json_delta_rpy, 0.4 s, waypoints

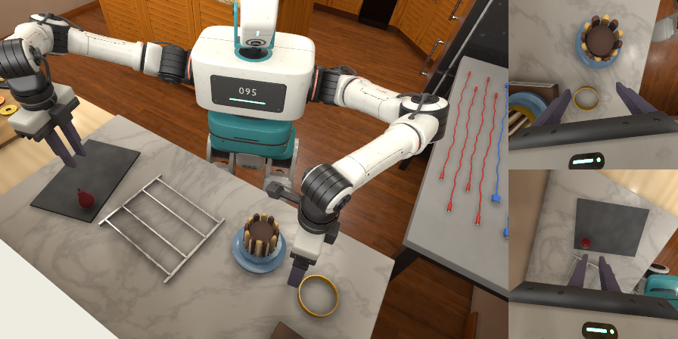R 399 -380 1056, 0 0 -100, -99 12 0, 27. L 525 189 991, -1 2 -100, -98 21 1, 110. Base. Camera 812 98 1618, -63 -6 -77, -15 99 5

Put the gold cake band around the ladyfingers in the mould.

{"right": {"position": {"x": 0.0, "y": 0.1, "z": 0.1}}, "left": {"position": {"x": 29.6, "y": 36.7, "z": -22.8}, "rotation": {"roll": -0.9, "pitch": -0.9, "yaw": 47.0}}, "base": {"forward": -0.1, "left": 0.0, "turn_left": 0.0}}
